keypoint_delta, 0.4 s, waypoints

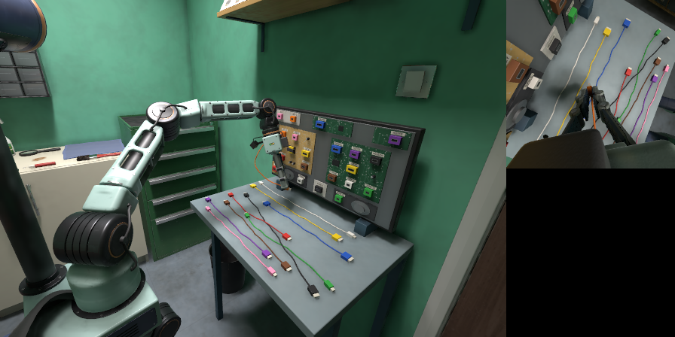R 123 368 786, 28 92 -27, -23 -21 -95, 10. Base. Camera 488, 1 37 93, 100 -2 0

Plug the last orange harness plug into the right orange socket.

R455450519546458442560449465
